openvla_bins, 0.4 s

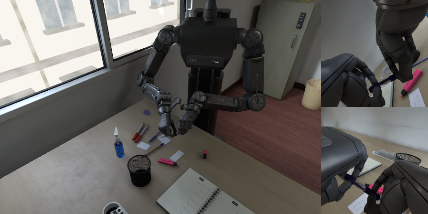R 65 138 984, 48 87 14, -41 36 -84, 0, tips 15 29 90, 16 46 92, 5 37 54, -8 35 48, -18 34 44. L 101 127 961, -14 99 -3, 52 9 85, 1, tips 15 -29 90, 16 -46 92, 6 -38 54, -9 -36 48, -19 -34 44. Camera 774, -4 -81 -59

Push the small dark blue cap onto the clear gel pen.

128 128 128 128 128 128 2 128 128 128 128 128 128 128 128 128 128 128 128 128 128 128 128 128 128 128 128 128 0 128 130 129 127 127 128 128 128 128 128 128 128 128 128 128
